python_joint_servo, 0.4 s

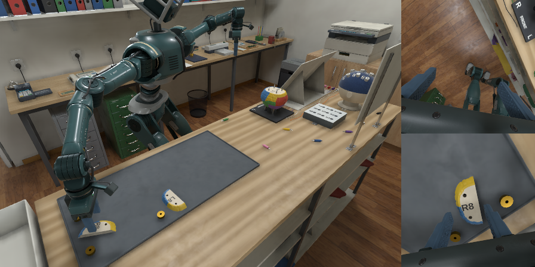R joints 82 97 -108 41 -70 74 -87, 167 -797 54, -1 0 -100, 48 -88 0, 56. L joints 122 72 -97 114 -71 107 -125, 368 332 283, 0 0 -100, 19 -98 0, 110. Torso joints 366. Base. Camera 612 -1101 642, -26 79 -56, 95 31 -2
right.servo_j([1.434, 1.685, -1.884, 0.716, -1.221, 1.297, -1.519])
right.gripper.move(0.056)
left.servo_j([2.126, 1.252, -1.700, 1.989, -1.245, 1.861, -2.178])
left.gripper.move(0.110)
torso.move(0.366)
base.move(0.000, 0.000, 0.000)

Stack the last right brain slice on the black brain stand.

right.servo_j([1.417, 1.669, -1.936, 0.705, -1.160, 1.259, -1.531])
left.servo_j([2.126, 1.250, -1.700, 1.988, -1.245, 1.860, -2.177])
